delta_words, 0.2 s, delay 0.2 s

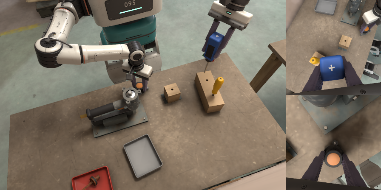R -65 822 531, 0 100 0, -90 0 44, 48. L 228 575 521, -27 92 -30, -74 0 67, 42. Camera 854, -5 86 50, 100 6 0

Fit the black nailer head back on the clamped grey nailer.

R left 1 up 23 tipaway 0 close 10 L up 1 close 10
